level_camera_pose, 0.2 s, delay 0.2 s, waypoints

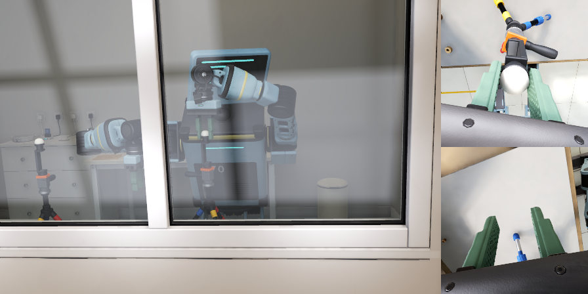R -321 426 1666, -1 100 0, 22 0 98, 38. L -63 241 1596, 0 100 0, -92 0 39, 31. Base. Camera 643, -1 17 98, 100 4 0
R420607667499600500522500598038 L484560649500600500408500539031 B500500500

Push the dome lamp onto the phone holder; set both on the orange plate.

R420606667 L484561649501600500471500596028 B501500500
